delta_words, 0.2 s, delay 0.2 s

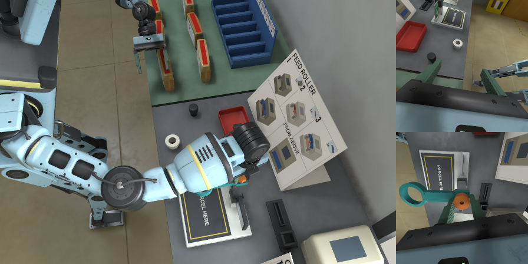R 116 874 387, 0 100 1, 90 0 43, 35. L -180 925 854, 15 58 -80, -99 1 -17, 93. Base. Camera 1875, -1 85 52, 100 1 0

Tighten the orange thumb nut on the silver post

R right 0 cw 44 close 35 B500500500
